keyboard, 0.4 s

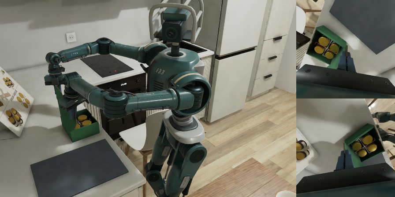R -486 661 1198, 2 99 -17, 99 0 14, 2. L -362 668 1010, -15 98 10, -53 0 -85, 2. Base. Camera 839, 0 49 87, 100 0 0

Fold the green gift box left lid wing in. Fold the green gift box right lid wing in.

R> d15 s1 e20 x2 L> d5 w14 q20 x2
